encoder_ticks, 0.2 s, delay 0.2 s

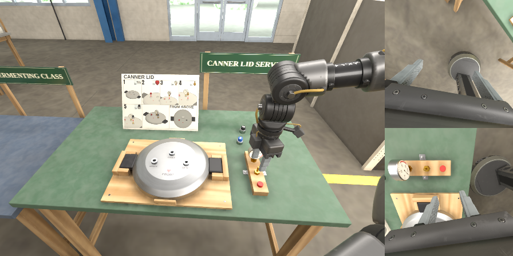R joints 124 60 -131 122 -72 8 -107, 419 -416 186, 0 0 -100, -96 27 0, 46. L joints -35 137 32 123 -58 24 157, 434 367 282, 0 0 -100, 0 -100 0, 110. Torso joints 771. Base. Head -25 38. Camera 128 -37 660, 71 -33 -62, -42 -91 0
3456,2730,560,3435,1226,2142,831,46,1655,3608,2415,3446,1385,2323,3832,110,771,0,0,2048,1763,2481

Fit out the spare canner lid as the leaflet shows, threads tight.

3378,2791,534,3360,1262,2072,858,46,1655,3607,2414,3445,1385,2322,3830,110,772,0,0,2048,1763,2481
